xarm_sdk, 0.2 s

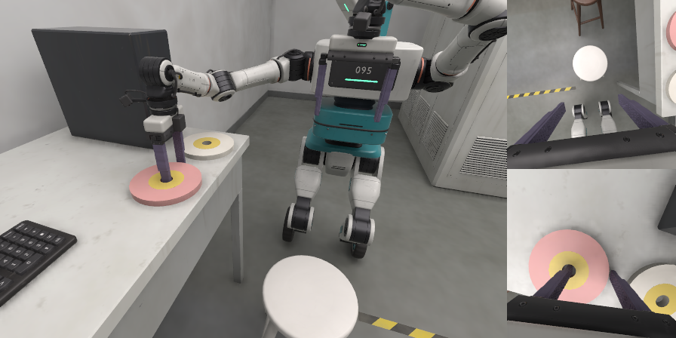R 568 -467 814, 0 0 -100, -99 -17 -1, 90. L 439 -42 984, 0 0 -100, 0 -100 0, 128. Camera 1083 -83 1191, -82 -25 -52, -30 96 1
right.set_servo_cartesian([567.9, -466.7, 813.8, -179.7, 0.1, -80.4])
right.set_gripper_position(598)
left.set_servo_cartesian([438.7, -41.7, 984.1, 180.0, 0.0, 0.1])
left.set_gripper_position(850)

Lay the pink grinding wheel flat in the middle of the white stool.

right.set_servo_cartesian([567.9, -466.7, 814.0, -179.7, 0.1, -80.4])
right.set_gripper_position(332)
